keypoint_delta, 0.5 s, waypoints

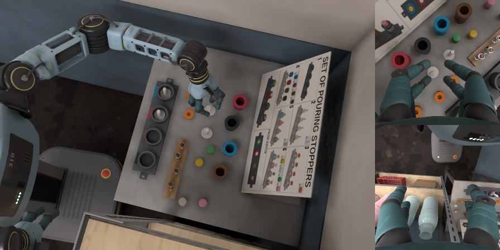R -349 948 -41, 0 100 0, 16 0 99, 112, tips 19 -66 131, 19 66 131, -19 66 131, -19 -66 131. L 61 1196 360, 25 89 -39, -83 -1 -56, 24, tips 19 20 131, 19 -20 131, -19 -20 131, -19 20 131. Base. Camera 1295, -1 97 24, 100 1 0

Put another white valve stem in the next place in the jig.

R499500500501500500501500500t500500500i500500500m500500500r500500500 L516513498499503506499501505i500500500r500500499 B500500500
